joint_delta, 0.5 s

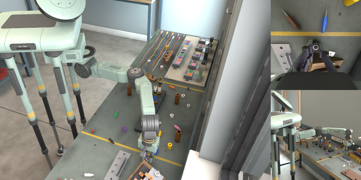R joints 30 99 89 60 82 96 25, 544 -568 875, 0 0 -100, 90 -43 0, 16. Torso joints 603. Base. Camera 444 -1230 1854, 5 76 -64, 100 -6 0

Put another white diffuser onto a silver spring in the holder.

R502515492492492515503495
